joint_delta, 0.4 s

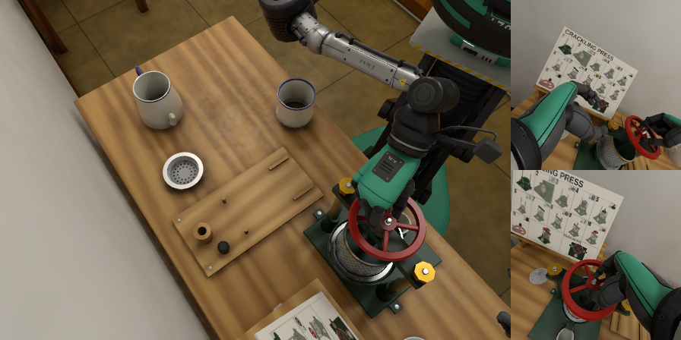R joints 75 29 -71 110 40 -88 97, 509 13 276, 10 33 -94, 96 -30 0, 13, tips 15 27 124, 15 65 125, 6 45 63, -10 43 56, -22 42 51. L joints 24 71 -21 111 100 -30 46, 528 209 322, 15 -89 -42, -99 -17 0, 53, tips 14 -13 125, 23 -80 126, 6 -81 126, -10 -40 66, -21 -39 60. Torso joints 310. Base. Camera 791 -35 917, -33 -27 -91, -58 81 -3

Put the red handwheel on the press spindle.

R500500500501501499501502t500498500i500501500m500499501r500500500l500500500 B500500500
